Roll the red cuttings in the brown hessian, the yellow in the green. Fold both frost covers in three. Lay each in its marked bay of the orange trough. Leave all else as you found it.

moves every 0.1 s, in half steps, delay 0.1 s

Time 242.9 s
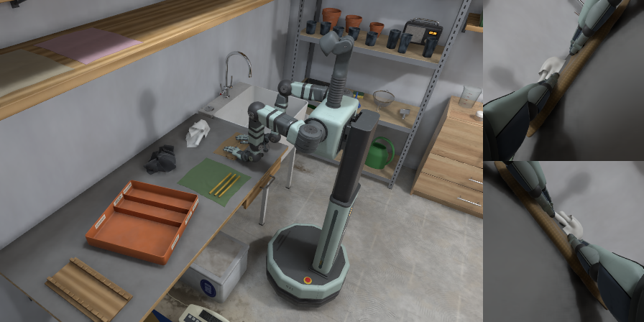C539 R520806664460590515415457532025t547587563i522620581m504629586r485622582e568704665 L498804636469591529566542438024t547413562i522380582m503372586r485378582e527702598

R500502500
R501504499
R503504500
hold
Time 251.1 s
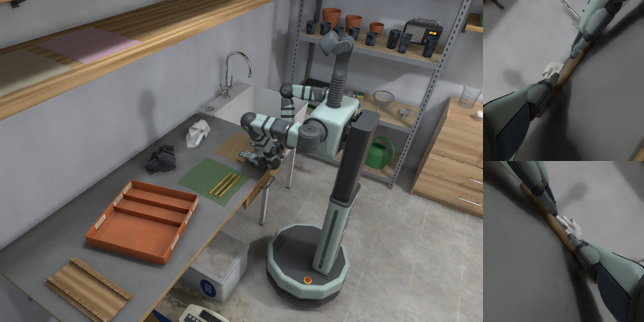C539 R541806650459590515416456531025t547587562i522620581m504629585r485621582e572711672 L521803622468590530565544439025t546413563i523380582m503371586r485379582e519710587

L501502499
R503502500 L501502499
hold
R501502499 L501502499
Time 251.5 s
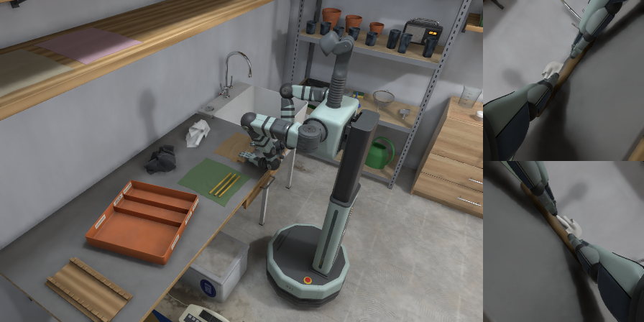C539 R541806650459590515416456531025t547587562i522620581m504629585r485621582e572712671 L521804622468590530565544439025t546413563i523380582m503371586r485379581e519711587

R501502499
R501502499m500500501
L503500500
hold
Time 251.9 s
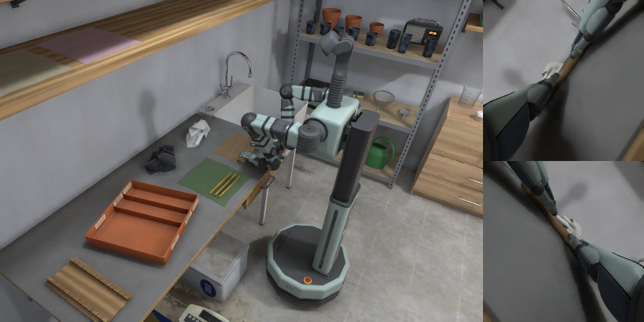C539 R541807650459590516416456531025t547587562i522621580m503630585r485622582e572712671 L521805622468590530565544439025t546413563i523380582m503371586r485379581e519711587

Ri500499501
hold
R499500501i500499502m500498502 L497500500
R493500504 L493500504
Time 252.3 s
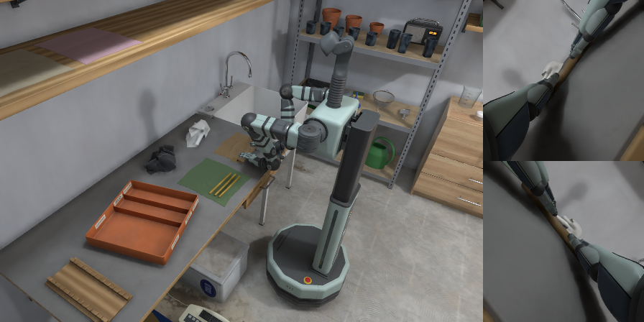C539 R541807650459590516416456531025t547587562i522621580m503630585r485622582e572712671 L521805622468590530565544439025t546413563i523380582m503371586r485378581e519711587

R490500507 L490500507
R489502508i500499501 L490500507r500500501
R489500508i501500500 L490500507
R489500505 L489500508
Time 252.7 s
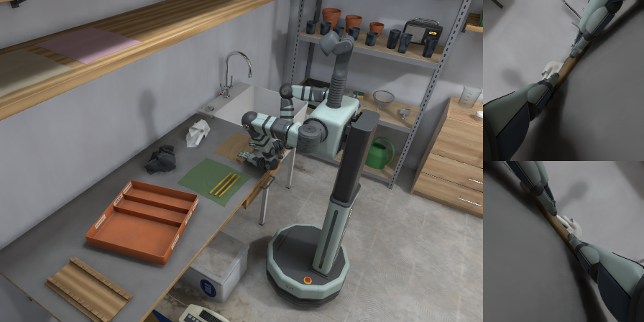C539 R539807651459590516416456531025t547587562i522621581m504629585r485622581e571711670 L519805623467590530565544439025t546413563i522380581m503371586r485378581e520710589

R489500505i500499501m500499501r499499502 L489500508
R489500508i500498502m500501500 L490500507
R489500508i499497502 L490500507
R487500507i499497502r500500499 L487500507
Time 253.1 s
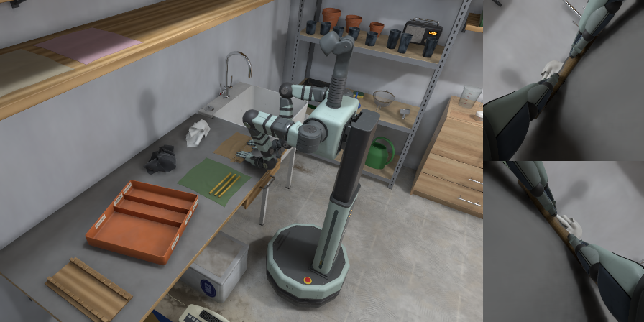C539 R536807653459590515416456531025t547587562i523622580m504628586r485622582e571710669 L517805625468590530565544439025t546413563i523379581m503371586r485378582e521709591

R489500505r500501498 L487500507
R490500507i500498502m500500499 L490500507
R489502508i500498502r501501498 L490500507
R487500507i500499502m500500499 L490502507
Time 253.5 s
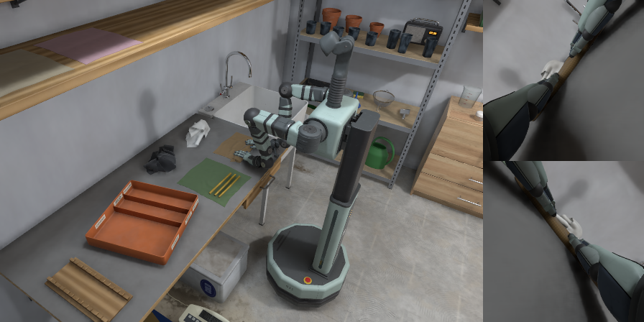C539 R534807655459590516416456531024t547588562i522619582m504629586r485622582e570709668 L514805627468590531565545439025t546413563i522379581m503371586r485378582e523707592

R489500505i500501500r500501497 L489502508
R490502507t499500501 L489500508
R490500507i500502498m500500501r500501497 L490500507
R489500508r500501496 L489500505t501500501
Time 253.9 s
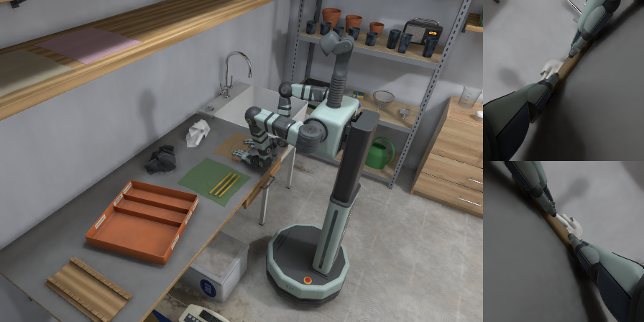C539 R531807656459590516416456531024t547587562i522619583m504629585r486622582e570708667 L511805629468589531565545439025t546413562i522380581m503371586r485378582e524706594

R489500508t501499501 L487500507
R487500507t501499501r499501497 L489502508
R491500506r500499501 L491502506t501501501
R497502503500500500500t499499501
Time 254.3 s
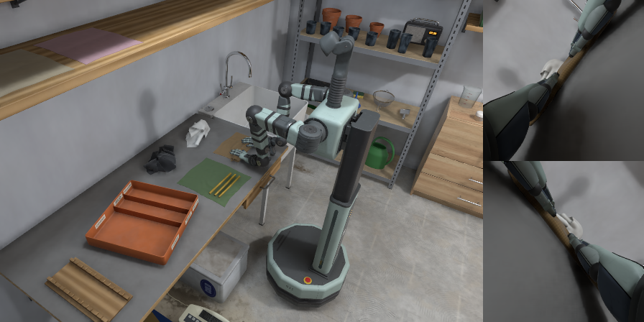C539 R528807658459590515416456531025t547587562i522620581m504629586r485623579e569707666 L508805631468589531565545439025t547412562i522380581m503371586r485378582e525705595

Rr500498503 Lt500501501
Rr500499502 Lt501501501
Rt500499502 Lt500501502
Rt499499502 Lt500501502
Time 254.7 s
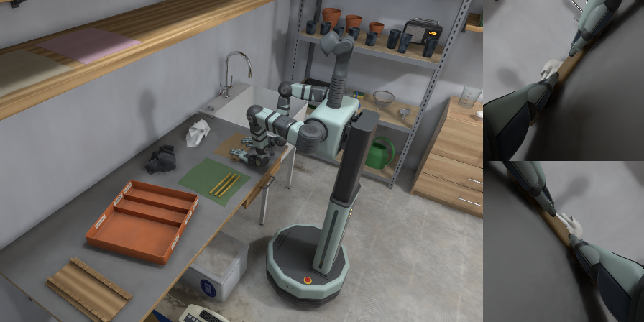C539 R528807658459590515416456531025t546587561i522620581m504629586r485621582e569707666 L508805631468589531565545439025t547412562i522380581m503371586r485378582e525705596

Rr500501500
Rt500499502 Lt499501502
Rt500499502 Lt500501502
Rr500500499 Lt499501502
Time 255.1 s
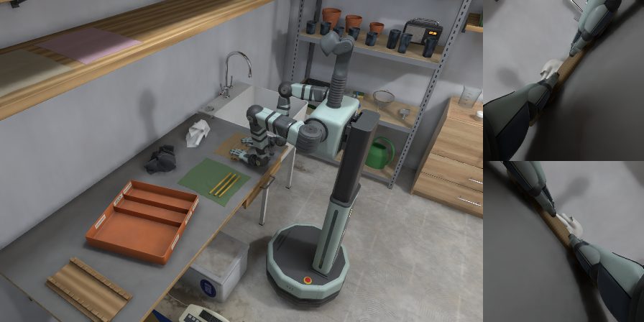C539 R528807658458590515416456531025t546587562i522620581m504629586r485622582e569707666 L508805631468589531565545439025t547413562i522380581m503371586r485378582e525705596

Rr500499500
Rt500499502 L501502499
Rr500499500
Rr500499500
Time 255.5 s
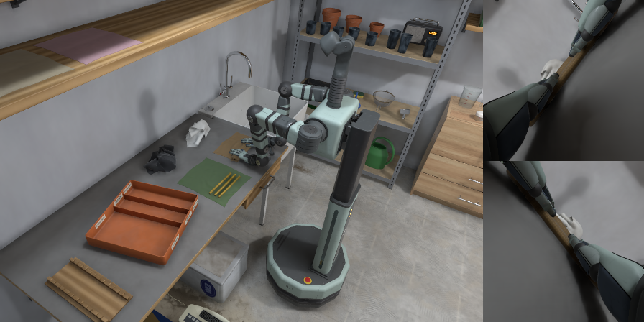C539 R528807658458590515416456531025t546587562i522620581m504629586r485620584e569707666 L508805631468589531565545439025t546413562i522380581m503371586r485378582e525705596

R501502499t500499502r500503496
Rr499504494 Lt501501501
Rt500499502r499504493
Rr499504494
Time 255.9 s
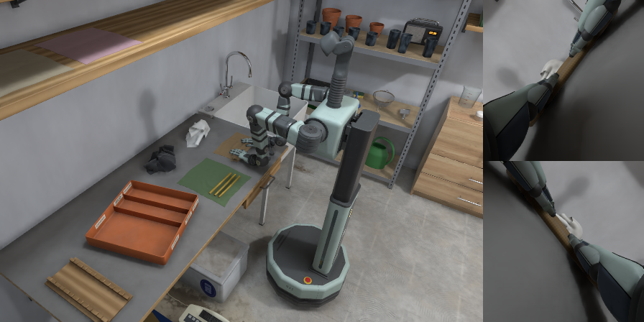C539 R528807658458590515416456531025t547587562i522620581m504629586r485620585e569707666 L508805631468589531565545439025t546413563i522380581m503371586r485378582e525705596

Rr500500499
hold
Rr500499500
Rr500499500
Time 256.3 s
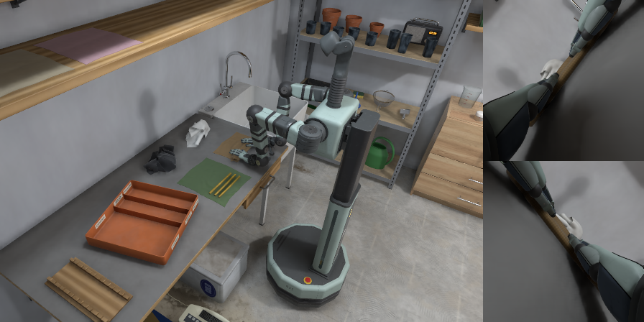C539 R528807658458590515416456531025t547587563i522620581m504629586r485619585e569707666 L508805631468589531565545439025t546413562i522380581m503371586r485378582e525705596

Rr500503495
Rr500504494
R500502500r500505493
R497502503r500501497 L497502503
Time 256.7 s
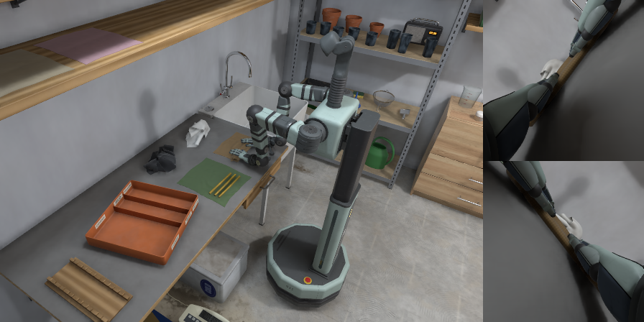C539 R527807658458590515416456531025t547587563i522620581m504629586r485620585e569707666 L508805631468589531565545439025t546413562i522380581m503371586r485378582e525705596

R491502506r500500499 L491502506
R489502508 L487502507
R489502508r500502497 L487502507
R489502508 L490502507t501501502
